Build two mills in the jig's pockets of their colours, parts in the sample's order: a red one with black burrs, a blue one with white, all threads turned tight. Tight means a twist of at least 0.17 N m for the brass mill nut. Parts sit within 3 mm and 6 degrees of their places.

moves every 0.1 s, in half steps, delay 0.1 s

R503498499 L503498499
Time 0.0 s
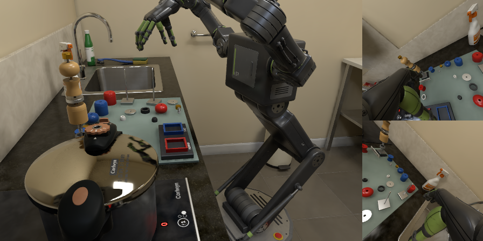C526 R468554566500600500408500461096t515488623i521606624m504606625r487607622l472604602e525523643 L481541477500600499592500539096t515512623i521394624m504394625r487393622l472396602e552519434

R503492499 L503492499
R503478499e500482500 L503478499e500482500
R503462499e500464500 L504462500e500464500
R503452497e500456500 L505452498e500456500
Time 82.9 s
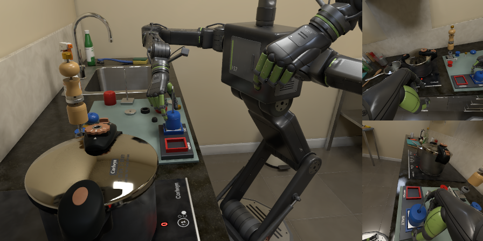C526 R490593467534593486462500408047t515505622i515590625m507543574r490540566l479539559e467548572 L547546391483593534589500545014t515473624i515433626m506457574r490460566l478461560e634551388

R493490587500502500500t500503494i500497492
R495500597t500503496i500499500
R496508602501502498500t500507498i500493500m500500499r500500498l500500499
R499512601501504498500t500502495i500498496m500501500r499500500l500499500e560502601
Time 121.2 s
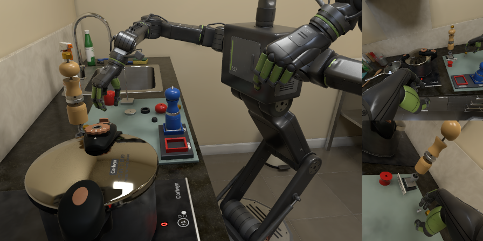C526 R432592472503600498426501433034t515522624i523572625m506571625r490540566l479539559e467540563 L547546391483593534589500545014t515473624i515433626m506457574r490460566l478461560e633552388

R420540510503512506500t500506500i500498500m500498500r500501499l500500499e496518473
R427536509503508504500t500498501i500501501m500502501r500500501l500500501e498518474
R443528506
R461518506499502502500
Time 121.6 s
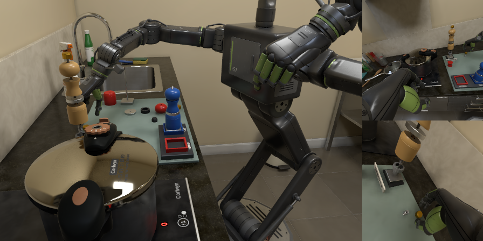C526 R417600473501600500421501438032t515524624i523571626m506571625r490540566l479539560e466543559 L547546391483593534589500545014t515473624i515433626m506457574r490460566l478461560e633552388

R475510505
R489504503
hold
hold
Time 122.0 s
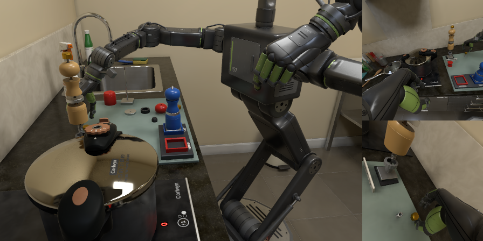C526 R412603474500600500421500439035t515522625i523572626m506572626r490540567l479539560e466545556 L547546391483593534589500545014t515473624i515433626m506457574r490460566l478461560e633552388

hold
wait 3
R502512505
R502526505
R499532506
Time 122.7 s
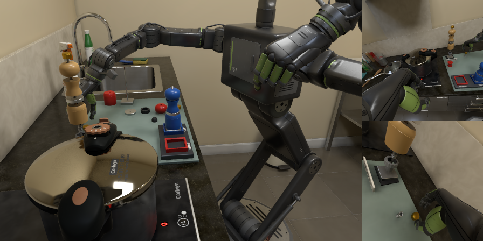C526 R412606474500600500421500439035t515522625i523572626m506572626r490540567l479539560e466547556 L547546391483593534589500545014t515473624i515433626m506457574r490460566l478461560e633552388

R499530506
R502524505
R502516505
R501508503
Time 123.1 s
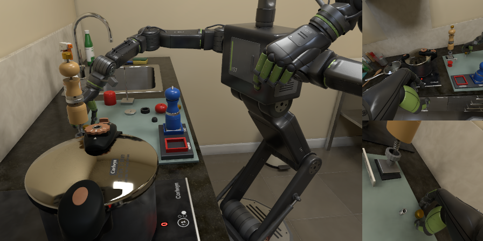C526 R412612475500600500421500439035t515522625i523572626m506572626r490540567l479539560e466550556 L547546391483593534589500545014t515473624i515433626m506457574r490460566l478461560e633552388

hold
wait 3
Rt500507500i500494500m500494500
hold
Rt500506500i500493500m500494500
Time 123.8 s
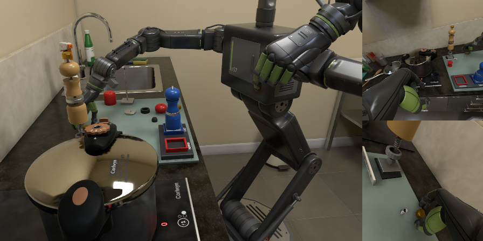C526 R412612475500600500421500439028t515525625i523569626m506569626r490540567l479539560e466550556 L547546391483593534589500545014t515473624i515433626m506457574r490460566l478461560e633552388

Rt500505500i500493500m500494500
Rt500505500i500493500m500494500
Rt500501499i500493499m500497499
Rt500506498i500497499m500498499r500500499l500500499
